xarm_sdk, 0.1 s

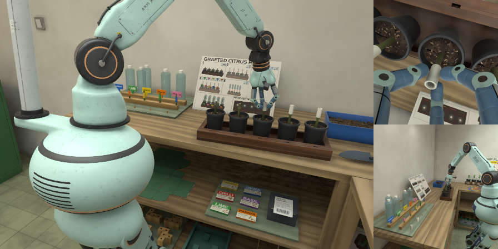R 425 -418 154, 19 -18 -97, 25 96 -13, 18, tips 0 -19 146, 11 9 144, -14 10 145. Base. Camera -594 -481 474, 86 33 -39, 36 -93 2
arm.set_servo_cartesian([425.2, -417.9, 153.8, -172.6, 12.9, 166.9])
arm.set_gripper_position(106)
arm.move_thumb(0.0, -19.4, 146.2)
arm.move_index(11.4, 8.6, 144.4)
arm.move_middle(-13.7, 10.0, 145.3)
base.move(0.0, 0.0, 0.0)

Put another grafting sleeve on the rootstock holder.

arm.set_servo_cartesian([425.3, -418.0, 164.8, -172.0, 13.3, 167.0])
arm.set_gripper_position(168)
arm.move_thumb(0.0, -22.6, 146.9)
arm.move_index(18.2, 11.4, 146.0)
arm.move_middle(-18.6, 11.8, 146.0)
base.move(0.0, -0.1, 0.0)
